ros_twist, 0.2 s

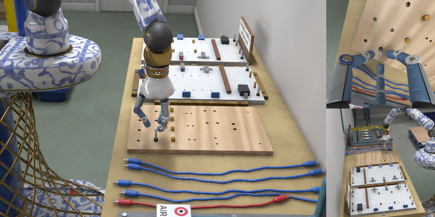R 428 -348 76, -1 1 -100, 100 -1 -1, 30, tips 0 -23 146, 20 11 146, -20 11 147. Base. Camera 427 -1410 681, 2 88 -47, 100 -1 2

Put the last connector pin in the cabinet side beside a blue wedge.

twist: {linear: {x: 0.000, y: 0.000, z: -0.002}, angular: {x: 0.00, y: -0.02, z: 0.02}}
gripper: {position: 0.030}
thumb: {thumb_x: 0.000, thumb_y: 0.000, thumb_z: 0.000}
index: {index_x: 0.000, index_y: 0.000, index_z: 0.000}
middle: {middle_x: 0.000, middle_y: 0.000, middle_z: 0.000}
cmd_vel: {linear: {x: 0.000, y: 0.000}, angular: {z: 0.00}}
